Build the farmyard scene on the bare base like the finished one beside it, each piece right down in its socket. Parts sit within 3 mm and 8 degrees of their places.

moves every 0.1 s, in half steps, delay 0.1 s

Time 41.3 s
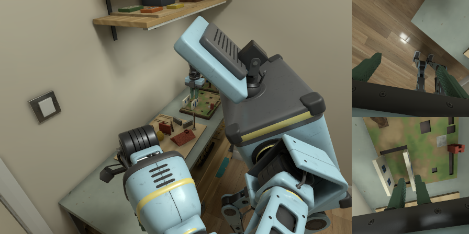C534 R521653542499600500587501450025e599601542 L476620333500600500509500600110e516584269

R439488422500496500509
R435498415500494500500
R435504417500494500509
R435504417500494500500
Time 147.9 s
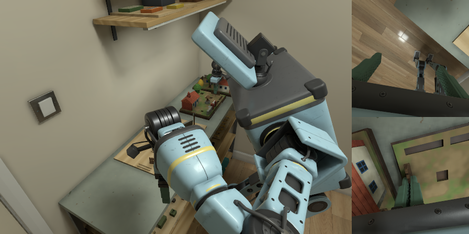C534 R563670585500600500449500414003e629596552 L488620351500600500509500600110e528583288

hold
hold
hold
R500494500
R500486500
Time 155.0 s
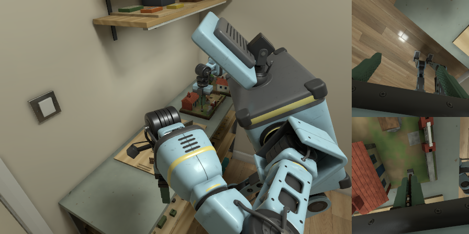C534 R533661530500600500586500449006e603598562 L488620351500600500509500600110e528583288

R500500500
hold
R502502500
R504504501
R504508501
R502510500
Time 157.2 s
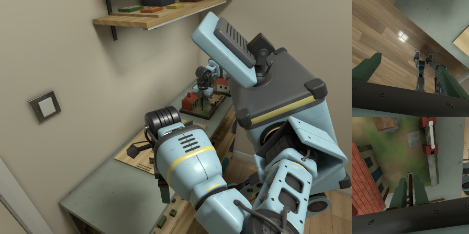C534 R533665531500600500586500450015e603598562 L488620351500600500509500600110e528583288

R500494500
R500484500
R500468500
R500452500
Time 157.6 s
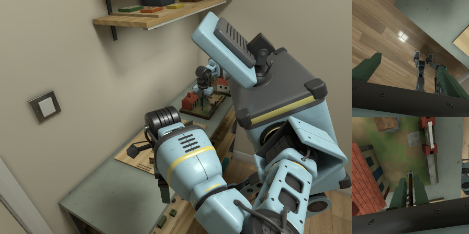C534 R533663531500600500586500450015e603598562 L488620351500600500509500600110e528583288

R500432500
R498418500
R498414500
R489426487500504500505
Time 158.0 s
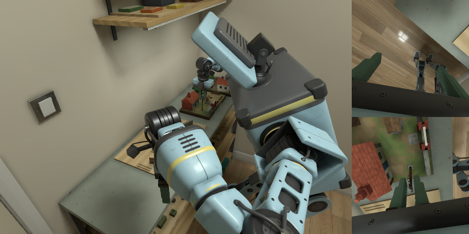C534 R534650531500600500586500450015e604597562 L488620351500600500509500600110e528583288

R468458457500516500500
R452498432500524498503
R447538426499524498500
R448564431500524500500
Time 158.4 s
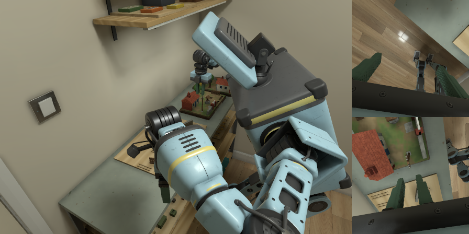C534 R528640522500600500581500441023e591599564 L488620351500600500509500600110e528583288

R452574430500524500500
R452572430500524500500e408532489
R453570434500524502500
R457562441500520502500
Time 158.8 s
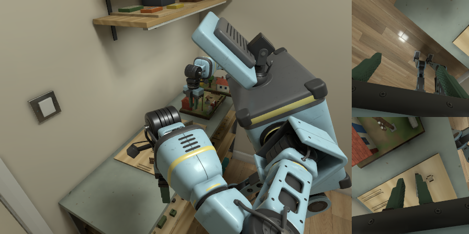C534 R517655507501600500569499428023e569606562 L488620351500600500509500600110e528583288

R470548455500516500500
R481532470500510500500
R491514487500504502500
hold
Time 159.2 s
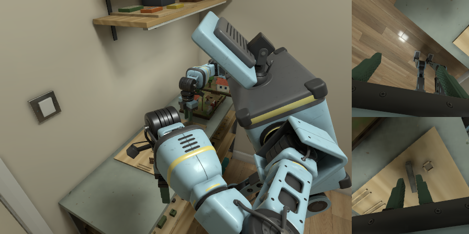C534 R509666497501600500560500420023e556612558 L487620351500600500509500600110e528583288

hold
hold
R500514500
R500526500
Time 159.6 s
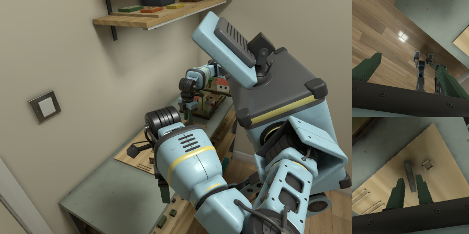C534 R509666497500600500559500419023e556613558 L488620351500600500509500600110e528583288

R500526500
R500522500
R500518500
R500514500
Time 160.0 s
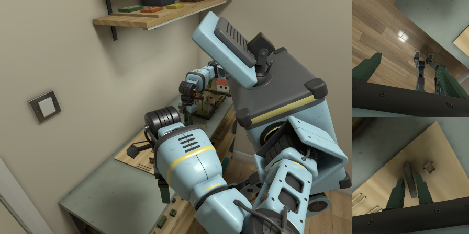C534 R509671497500600500559500419023e556615558 L488620351500600500509500600110e528583288

hold
hold
R500500500500500500477
hold
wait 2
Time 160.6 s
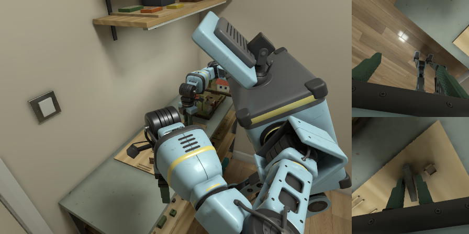C534 R509673497500600500559500420023e556615558 L488620351500600500509500600110e528583288

hold
hold
hold
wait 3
R501478502
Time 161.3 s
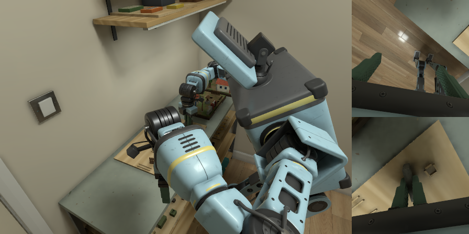C534 R509673497500600500559500420010e556615558 L488620351500600500509500600110e528583288

R506452508500498500500
R520434526500494500500
R534426544500492500500
R542422552500490500500
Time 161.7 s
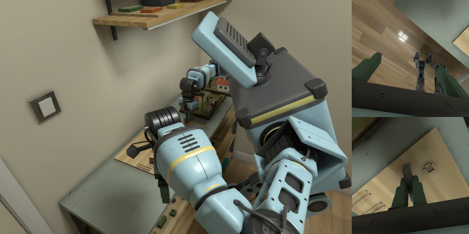C534 R511664499500600500561500421010e559612559 L487620351500600500509500600110e528583288

R544420553500490498500
R544420553500490498500
R546420555500490500500
R547428558500488500500
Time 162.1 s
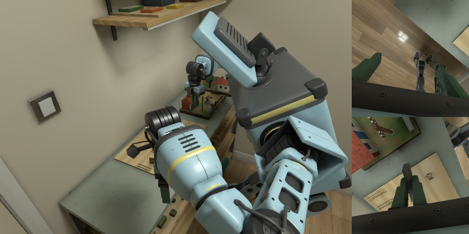C534 R521647511500600500567500426010e576603564 L488620351500600500509500600110e528583288

R552438563500488498500
R561466569500486498500e603488493
R567494577500486500500
R573510579500484500500
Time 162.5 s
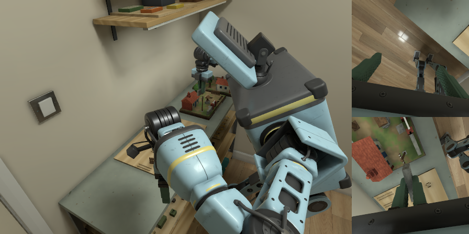C534 R532634524500600500574500432010e596598563 L488620351500600500509500600110e528583288

R573514579500484498500
R571516576500484498500
R571522576500484500500e599502451
R568534571502484500500e580510453
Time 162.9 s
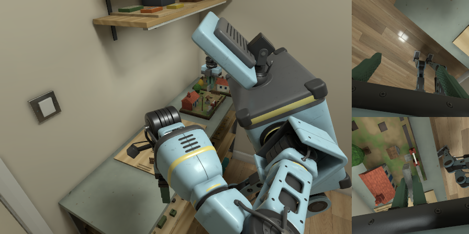C534 R548637541500600499581499441010e622596555 L488620351500600500509500600110e528583288

R562548564502486500500
R538564539
R517578515500496498500e518504488
R503582503e500510500
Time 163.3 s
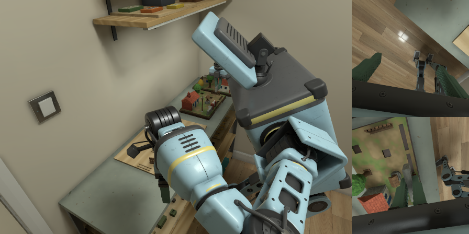C534 R560648554500600500586500449010e637597546 L488620351500600500509500600110e528583288

R500580500
R498566500
R498548500
R500526500
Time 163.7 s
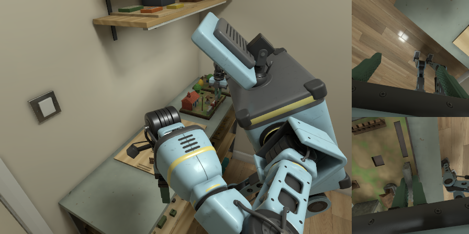C534 R561664554500600500586499450010e636598547 L488620351500600500509500600110e527584288

hold
hold
hold
hold
R497502495
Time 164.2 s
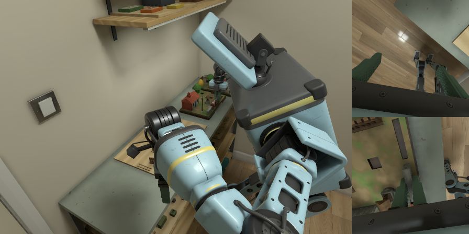C534 R561668554500600500586500450010e636598547 L488620351500600500509500600110e527584288

R496506493
R497508495
R498506500
R500508500
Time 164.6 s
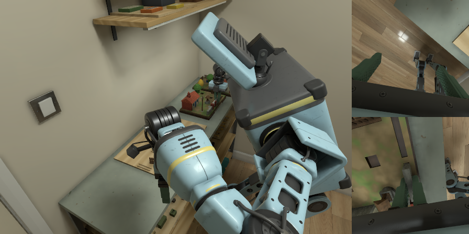C534 R560669553500600500586500450010e635598548 L488620351500600500509500600110e527584288

R500510500
R500510500e502508500
R500510500
hold
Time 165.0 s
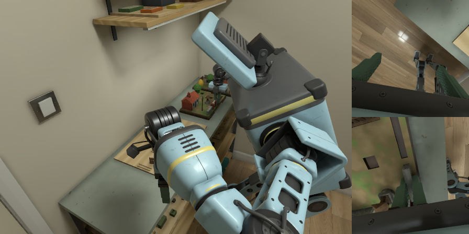C534 R560671554500600500586500449010e635599548 L488620351500600500509500600110e528583288

hold
hold
R500502500500500500510
R500502500500500500509
hold
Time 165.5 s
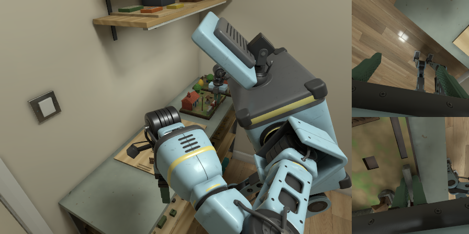C534 R560671553500600500586500450016e635599548 L488620351500600500509500600110e528583288

hold
R500496500
R500492500
R500480500
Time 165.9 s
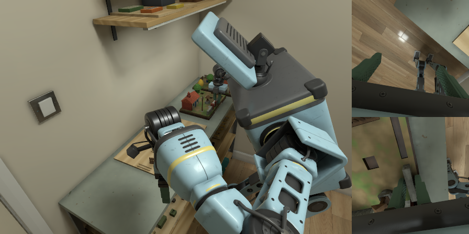C534 R560671554500600500586500449019e635599548 L488620351500600500509500600110e528583288

R500468500
R497450497
R491432494500498500500e498500500
R473428485500494500505e480504513
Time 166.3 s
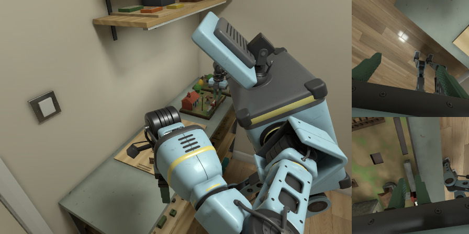C534 R560662553500600500586500450019e635598547 L488620351500600500509500600110e528583288

R446434468500486500500e454504534
R427444454500482500506e426502547
R420448450500480500500e411504549
R418452448500478500504
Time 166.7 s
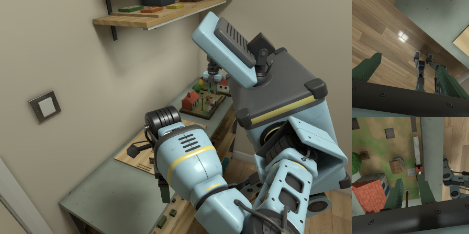C534 R548648546500600500591500459028e626598553 L488620351500600500509500600110e528583288

R418456448500478500500
R416470447498478500505
R411488444498478500500
R412506442500478500505
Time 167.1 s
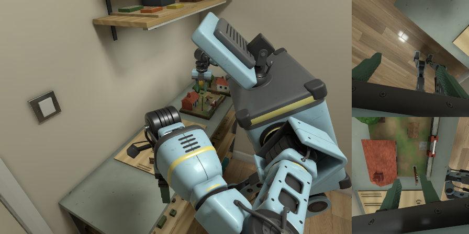C534 R530640534500600500597499475037e603599562 L488620351500600500509500600110e527584288

R412518442502478500500
R415524445500478500500
R413526445500478502500e395508490
R413528445500478502500
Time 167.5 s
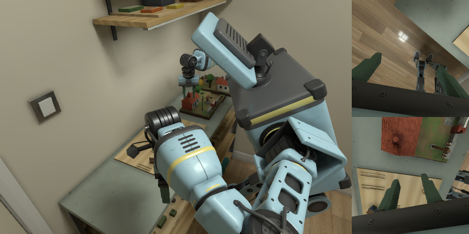C534 R510644522501600500600499492042e576602564 L488620351500600500509500600110e527584288

R413526446500476502500
R413528445500476500503
R415526445501478502500
R415528445500478502500
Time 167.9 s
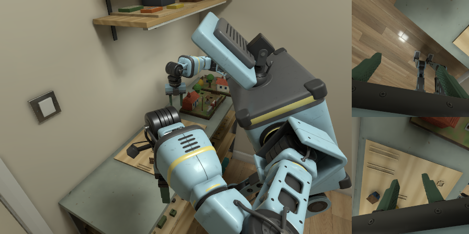C534 R491650510501600500600499509045e553604558 L488620351500600500509500600110e527583288

R415526447500478500500
R413526446500478500500e419508444
R413528445500478502500
R416528447501478502500
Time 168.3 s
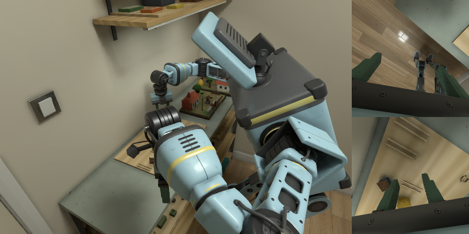C534 R472656498501600500597499526045e534607546 L488620351500600500509500600110e528583288

R420530450501478502500
R438534461500484502500
R466540479500492502500
R487532495
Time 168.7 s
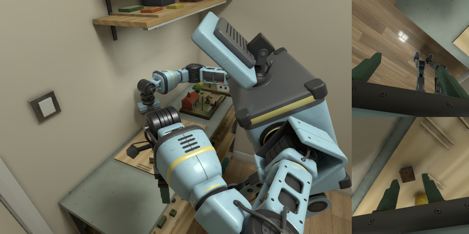C534 R457663488501600500592499538045e520610533 L487620351500600500509500600110e528583288

R498514501
R501502502500500500500
hold
R500500500
R500508500
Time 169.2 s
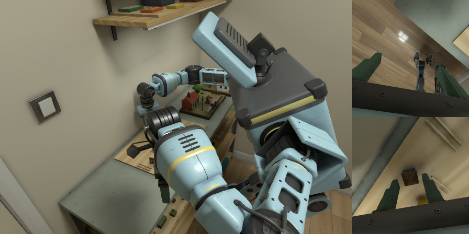C534 R457666487500600500592500539045e520612531 L488620351500600500509500600110e528583288

R500522500
R500524500500498500500
R500514500
R500508500
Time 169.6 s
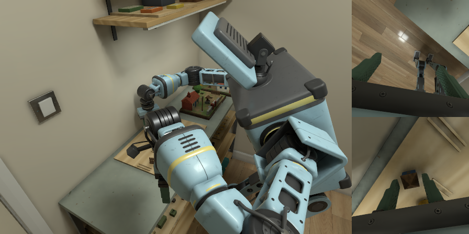C534 R457670487500600500592500540045e520614531 L488620351500600500509500600110e528583288

R502510500
R502510500
hold
hold
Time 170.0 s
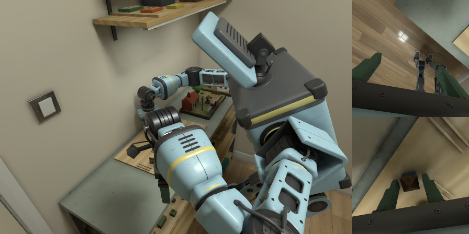C534 R457672487500600500592500540045e520614531 L488620351500600500509500600110e528583288

R498498500500500500473
hold
R500500500
hold
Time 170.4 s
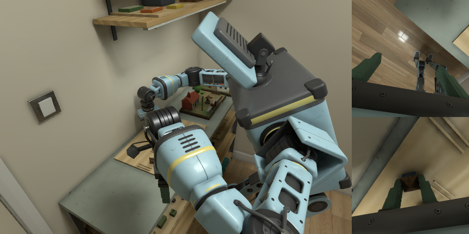C534 R457672487500600500592500540031e520614531 L488620351500600500509500600110e528583288

hold
hold
R503476503
R510454509500502500500
R534446529500510500500
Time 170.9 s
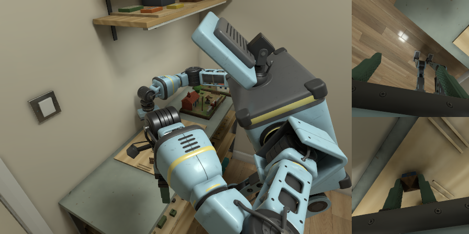C534 R457670488500600500592500540031e520614531 L488620351500600500509500600110e528583288

R559452552500518500500
R572454564500520500500
R574456565500520500500
R574454567499522498500
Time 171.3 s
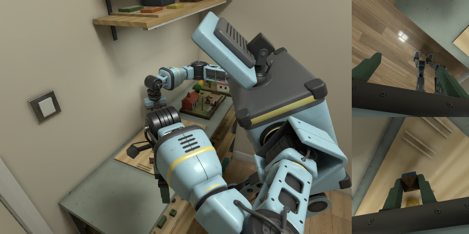C534 R468659497499600500595500530031e530609543 L488620351500600500509500600110e528583288

R576454567499522498500
R576454567500522500500e582474550
R576456567500522498500e586474545
R576456567500522498500
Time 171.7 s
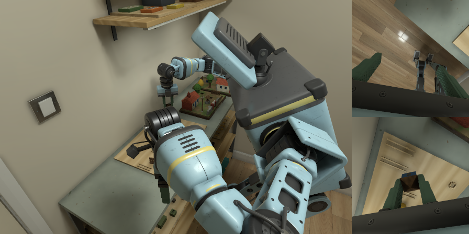C534 R484649512499600500599501514031e547605555 L488620351500600500509500600110e528583288

R576454567500522500500
R576454565500520498500
R574454565500520498500
R574458567500522500500
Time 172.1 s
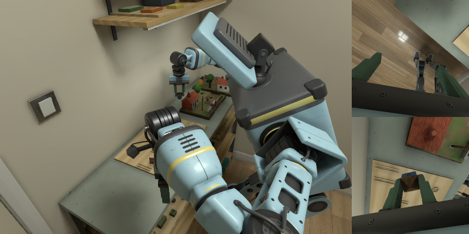C534 R501639526500600500600500498031e567601562 L488620351500600500509500600110e528583288

R577466569500522500500
R579490570500522498500
R577518569500522498500
R576536567500520500500
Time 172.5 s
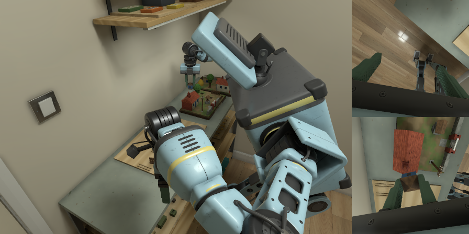C534 R518633541500600501598500481031e588600564 L488620351500600500509500600110e528583288

R578540568500522500500
R578542568500522500500e595502477
R576544567500520500500e588504473
R570552564500520500500e575502472
